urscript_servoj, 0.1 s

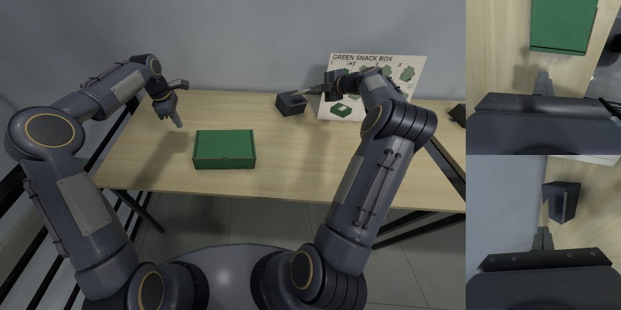R joints 17 44 -17 49 50 54 18, 722 -414 190, 74 36 -56, -56 -13 -82, 0. L joints 6 45 27 59 -26 83 -74, 589 155 153, -1 -20 -98, -100 5 0, 0. Torso joints 405. Base. Head -5 52. Camera 49 -7 632, 61 -5 -79, -9 -100 0
servoj([0.3047, 0.7665, -0.2889, 0.8595, 0.8669, 0.9354, 0.3186]) # right
rq_move(255) # right
servoj([0.1004, 0.7787, 0.4665, 1.0374, -0.4613, 1.4466, -1.2959]) # left
rq_move(255) # left
set_torso([0.405])
set_base([0.000, 0.000, 0.0000])
set_head([-0.0862, 0.9067])

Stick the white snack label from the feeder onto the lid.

servoj([0.2982, 0.7522, -0.2867, 0.8889, 0.8682, 0.9223, 0.3093]) # right
servoj([0.1014, 0.7787, 0.4664, 1.0383, -0.4613, 1.4457, -1.2965]) # left
rq_move(254) # left
